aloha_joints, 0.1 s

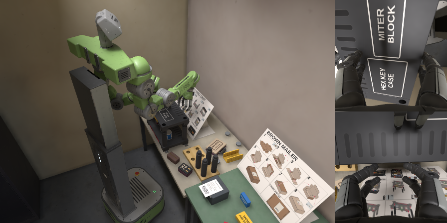R joints -8 6 68 23 67 -145 -3, 505 -100 959, -27 10 -96, 33 94 1, 55, tips 18 -36 147, 18 35 146, -18 35 146, -18 -35 146. L joints -40 -16 34 108 103 162 127, 357 -13 972, 15 -4 -99, -94 32 -16, 126, tips 19 73 147, 18 -72 147, -18 -72 147, -18 73 146. Torso joints 794. Base. Camera -490 -1077 2022, 51 60 -62, 74 -67 -3
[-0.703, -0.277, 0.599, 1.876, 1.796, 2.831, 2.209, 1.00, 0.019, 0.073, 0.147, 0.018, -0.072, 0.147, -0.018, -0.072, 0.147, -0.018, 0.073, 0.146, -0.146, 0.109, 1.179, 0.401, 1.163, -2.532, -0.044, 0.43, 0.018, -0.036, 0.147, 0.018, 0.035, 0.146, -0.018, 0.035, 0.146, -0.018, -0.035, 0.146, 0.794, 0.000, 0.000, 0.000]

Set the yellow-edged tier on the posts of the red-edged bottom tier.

[-0.703, -0.248, 0.574, 1.883, 1.803, 2.807, 2.233, 0.91, 0.019, 0.046, 0.152, 0.018, -0.072, 0.146, -0.018, -0.072, 0.146, -0.018, 0.042, 0.152, -0.150, 0.086, 1.188, 0.400, 1.182, -2.535, -0.051, 0.47, 0.020, -0.035, 0.147, 0.018, 0.040, 0.147, -0.018, 0.035, 0.146, -0.018, -0.036, 0.146, 0.795, 0.000, 0.000, 0.000]
